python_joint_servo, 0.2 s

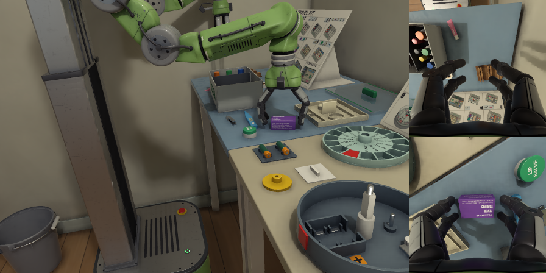R joints 13 -1 25 78 135 126 -33, 473 -290 827, -1 -1 -100, -91 42 0, 80, tips 18 -48 146, 18 48 146, -18 47 146, -18 -48 147. L joints 15 -30 88 56 62 -150 -47, 440 290 995, 0 0 -100, 8 100 -1, 45, tips 19 30 147, 18 -30 146, -18 -31 146, -18 31 147. Torso joints 777. Base. Camera 167 -1030 1147, 10 91 -41, 98 -16 -11
right.servo_j([0.225, -0.025, 0.437, 1.353, 2.349, 2.206, -0.570])
right.gripper.move(0.080)
right.move_thumb(0.018, -0.048, 0.146)
right.move_index(0.018, 0.048, 0.146)
right.move_middle(-0.018, 0.047, 0.146)
right.move_ring(-0.018, -0.048, 0.147)
left.servo_j([0.257, -0.531, 1.535, 0.977, 1.086, -2.620, -0.828])
left.gripper.move(0.045)
left.move_thumb(0.019, 0.030, 0.147)
left.move_index(0.018, -0.030, 0.146)
left.move_middle(-0.018, -0.031, 0.146)
left.move_ring(-0.018, 0.031, 0.147)
torso.move(0.777)
base.move(0.000, 0.000, 0.000)

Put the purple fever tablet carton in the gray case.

right.servo_j([0.225, -0.025, 0.437, 1.354, 2.350, 2.206, -0.570])
right.gripper.move(0.069)
right.move_thumb(0.018, -0.042, 0.146)
right.move_index(0.018, 0.042, 0.146)
right.move_middle(-0.018, 0.041, 0.146)
right.move_ring(-0.018, -0.043, 0.147)
left.move_thumb(0.019, 0.031, 0.147)
